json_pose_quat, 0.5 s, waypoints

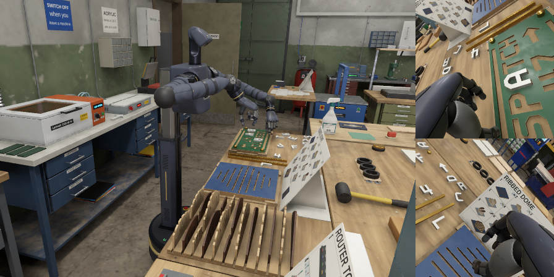R 426 -290 272, 0 0 -100, 96 29 0, 19, tips 15 23 125, 15 71 125, 6 44 74, -10 40 66, -21 39 59. L 483 265 72, -1 -3 -100, -31 95 -3, 34, tips 15 -13 124, 15 -81 125, 6 -44 74, -10 -40 66, -21 -39 60. Base. Camera 620 -1650 653, -27 91 -32, 96 29 2
{"right": {"position": [0.426, -0.290, 0.272], "rotation": [0.002, 0.594, 0.804, 0.000], "gripper": 0.019, "thumb": [0.015, 0.023, 0.125], "index": [0.015, 0.071, 0.125], "middle": [0.006, 0.044, 0.074], "ring": [-0.010, 0.040, 0.066], "little": [-0.021, 0.039, 0.059]}, "left": {"position": [0.483, 0.265, 0.072], "rotation": [0.007, 0.157, -0.987, 0.015], "gripper": 0.034, "thumb": [0.015, -0.013, 0.124], "index": [0.015, -0.081, 0.125], "middle": [0.006, -0.044, 0.074], "ring": [-0.010, -0.040, 0.066], "little": [-0.021, -0.039, 0.060]}, "base": [0.000, 0.000, 0.000]}

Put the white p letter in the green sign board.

{"right": {"rotation": [0.001, 0.594, 0.805, 0.000], "gripper": 0.020, "thumb": [0.015, 0.022, 0.124]}, "left": {"position": [0.566, 0.179, 0.058], "rotation": [-0.003, 0.268, -0.963, 0.015], "index": [0.015, -0.080, 0.125], "little": [-0.021, -0.039, 0.059]}}
